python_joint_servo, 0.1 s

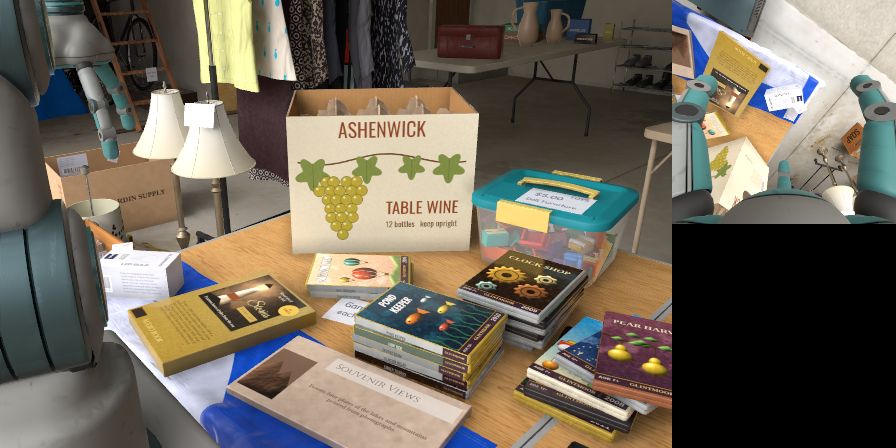R joints -73 16 8 79 0 76 -17, 254 537 318, 0 0 -100, 0 100 0, 184, tips 0 -106 179, 91 53 179, -91 53 179. Camera -41 -441 548, 58 72 -38, 77 -64 -2
arm.servo_j([-1.277, 0.286, 0.148, 1.383, 0.000, 1.325, -0.294])
arm.gripper.move(0.184)
arm.move_thumb(0.000, -0.106, 0.179)
arm.move_index(0.091, 0.053, 0.179)
arm.move_middle(-0.091, 0.053, 0.179)

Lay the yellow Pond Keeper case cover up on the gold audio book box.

arm.move_thumb(0.000, -0.105, 0.179)
arm.move_index(0.090, 0.053, 0.179)
arm.move_middle(-0.090, 0.053, 0.179)
